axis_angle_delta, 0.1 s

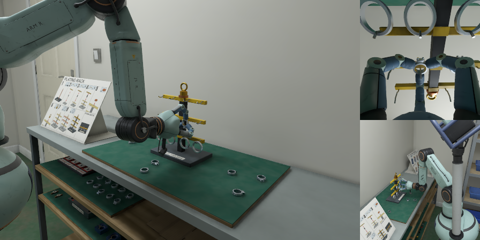R 515 -247 151, 100 1 -9, 3 86 50, 22, tips 0 -19 130, 18 10 131, -16 9 130. Base. Camera -154 -762 356, 75 62 -23, 64 -77 4

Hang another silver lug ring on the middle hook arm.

position: 0.0 0.0 -0.1; rotation: 0.27 0.93 -0.26 0.1; gripper: 0.7; thumb: 0.0 0.3 -0.2; index: -0.5 -0.3 -0.3; middle: 0.5 -0.3 -0.3
base: 0.0 0.0 0.0
